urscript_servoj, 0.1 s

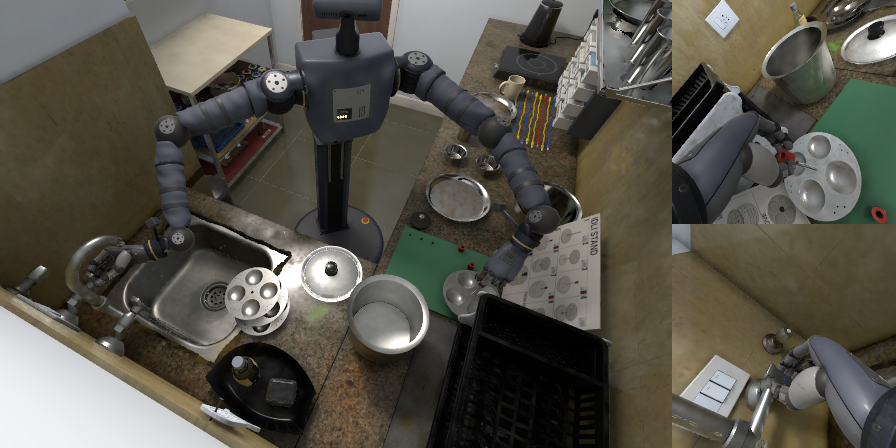R joints 62 80 -93 78 -6 -76 -148, 482 -787 247, 77 -64 0, -64 -77 -1, 15, tips 16 32 124, 20 61 125, 4 62 125, -12 62 121, -28 59 110. L joints 80 30 -80 41 112 -65 -59, 705 231 170, 0 0 -100, -46 89 0, 14, tips 15 -32 124, 23 -60 124, 6 -62 125, -10 -42 58, -21 -41 53. Torso joints 771. Base. Camera 1012 -303 1028, -56 16 -81, 26 96 1
servoj([1.0785, 1.4030, -1.6247, 1.3581, -0.1056, -1.3292, -2.5745]) # right
rq_move(216) # right
set_thumb([0.016, 0.032, 0.124]) # right
set_index([0.020, 0.061, 0.125]) # right
set_middle([0.004, 0.062, 0.125]) # right
set_ring([-0.012, 0.062, 0.121]) # right
set_little([-0.028, 0.059, 0.110]) # right
servoj([1.4021, 0.5216, -1.4004, 0.7237, 1.9579, -1.1419, -1.0300]) # left
rq_move(218) # left
set_thumb([0.015, -0.032, 0.124]) # left
set_index([0.023, -0.060, 0.124]) # left
set_middle([0.006, -0.062, 0.125]) # left
set_ring([-0.010, -0.042, 0.058]) # left
set_little([-0.021, -0.041, 0.053]) # left
set_torso([0.771])
set_base([0.000, 0.000, 0.0000])

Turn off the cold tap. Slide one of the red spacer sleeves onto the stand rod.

servoj([1.0620, 1.3783, -1.6525, 1.3229, -0.1929, -1.3753, -2.6475]) # right
rq_move(254) # right
set_thumb([0.014, 0.052, 0.117]) # right
set_index([0.020, 0.048, 0.121]) # right
set_middle([0.005, 0.056, 0.123]) # right
set_ring([-0.012, 0.060, 0.121]) # right
servoj([1.3871, 0.5172, -1.3951, 0.7143, 1.9553, -1.1296, -1.0448]) # left
rq_move(255) # left
set_thumb([0.015, -0.043, 0.121]) # left
set_index([0.022, -0.056, 0.123]) # left
set_middle([0.006, -0.055, 0.122]) # left
set_ring([-0.010, -0.043, 0.058]) # left
set_little([-0.021, -0.041, 0.052]) # left
set_base([0.000, 0.000, 0.0001])
